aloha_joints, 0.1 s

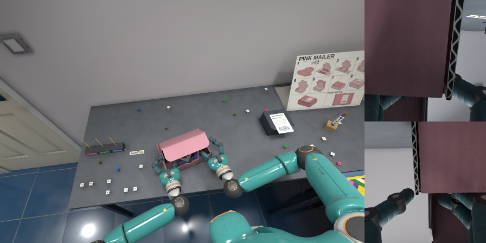R joints 55 42 -84 117 -35 -89 11, 504 -109 94, 99 0 -12, 0 100 -2, 30, tips 0 -24 145, 12 24 147, -12 24 147. L joints 48 40 -75 113 -37 -82 6, 522 104 92, 99 0 -13, 1 100 1, 0, tips 0 9 129, 12 -5 130, -12 -6 130. Torso joints 478. Base. Camera 166 102 848, 54 -16 -83, -35 -93 -5
[0.846, 0.696, -1.307, 1.975, -0.645, -1.426, 0.101, 0.00, 0.000, 0.009, 0.129, 0.012, -0.005, 0.130, -0.012, -0.006, 0.130, 0.953, 0.737, -1.473, 2.035, -0.615, -1.551, 0.194, 0.24, 0.000, -0.024, 0.145, 0.012, 0.024, 0.147, -0.012, 0.024, 0.147, 0.478, 0.000, 0.000, 0.000]

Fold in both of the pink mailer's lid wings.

[0.845, 0.694, -1.308, 1.972, -0.648, -1.426, 0.104, 0.00, 0.000, -0.005, 0.119, 0.012, 0.007, 0.122, -0.012, 0.008, 0.120, 0.941, 0.739, -1.478, 2.067, -0.630, -1.576, 0.181, 0.24, 0.000, -0.023, 0.145, 0.012, 0.023, 0.147, -0.012, 0.024, 0.147, 0.478, 0.000, 0.000, 0.000]
